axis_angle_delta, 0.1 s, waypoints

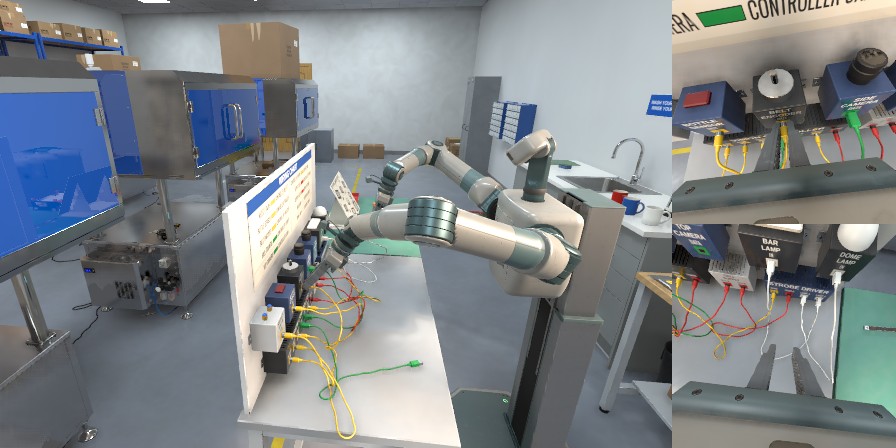R 574 -305 1055, 34 0 -94, 0 -100 0, 30. L 759 159 1023, 62 0 -78, 0 -100 0, 12. Base. Camera 541 1183 1623, 11 -93 -35, -99 -12 0

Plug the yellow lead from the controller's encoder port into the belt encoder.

right position: -0.1 0.1 0.1; rotation: -0.91 -0.39 -0.13 0.1
left position: 0.0 0.0 0.1; rotation: -0.02 -1.00 0.08 0.2; gripper: 0.0
base: 0.0 0.0 0.0
